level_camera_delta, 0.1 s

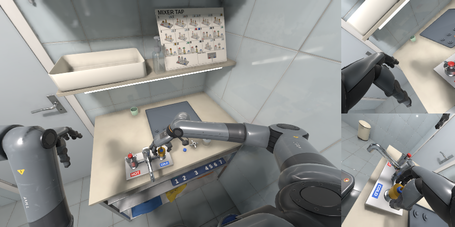R -47 600 351, 1 100 -1, -99 1 -17, 50, tips 17 13 124, 27 80 124, 6 80 125, -13 40 65. L -369 409 249, 0 100 0, 26 0 -96, 96, tips 17 13 122, 29 -106 123, 6 -107 125, -18 -107 121. Base. Camera 682, 0 68 73, 100 0 0

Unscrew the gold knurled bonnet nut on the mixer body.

R497500500500549500501t500500500i500500500m500500500r500500501 L498501500 B500500500
